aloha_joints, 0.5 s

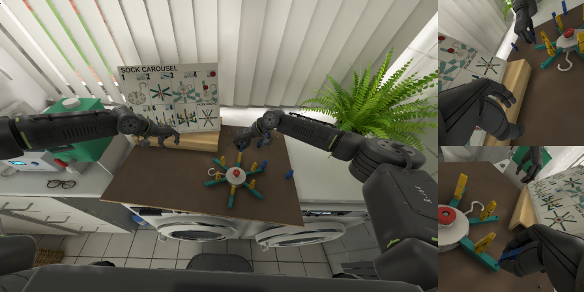R joints 75 35 -90 79 104 -49 -43, 566 -82 70, 0 0 -100, 23 97 0, 6, tips 13 30 105, 20 49 105, 5 49 105, -8 36 47, -18 35 43. L joints 103 60 -121 106 93 -33 -2, 525 221 124, 0 0 -100, -71 70 0, 36, tips 12 -15 104, 20 -63 105, 6 -64 105, -8 -34 55, -18 -33 50. Torso joints 807. Base. Head 2 49. Camera 133 4 583, 65 2 -76, 4 -100 0
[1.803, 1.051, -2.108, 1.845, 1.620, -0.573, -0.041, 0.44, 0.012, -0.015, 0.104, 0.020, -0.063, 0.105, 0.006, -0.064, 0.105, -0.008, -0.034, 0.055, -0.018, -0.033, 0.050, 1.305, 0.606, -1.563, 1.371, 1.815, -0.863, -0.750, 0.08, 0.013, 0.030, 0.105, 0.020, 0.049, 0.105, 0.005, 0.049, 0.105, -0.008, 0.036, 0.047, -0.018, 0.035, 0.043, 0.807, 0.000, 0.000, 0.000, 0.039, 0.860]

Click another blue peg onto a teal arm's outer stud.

[1.803, 1.051, -2.107, 1.844, 1.621, -0.573, -0.041, 0.44, 0.013, -0.015, 0.104, 0.020, -0.063, 0.105, 0.006, -0.063, 0.105, -0.008, -0.034, 0.055, -0.017, -0.033, 0.049, 1.289, 0.616, -1.553, 1.375, 1.817, -0.841, -0.762, 0.00, 0.015, 0.044, 0.100, 0.019, 0.041, 0.103, 0.004, 0.042, 0.102, -0.008, 0.036, 0.047, -0.018, 0.035, 0.043, 0.807, 0.000, 0.000, 0.000, 0.039, 0.860]
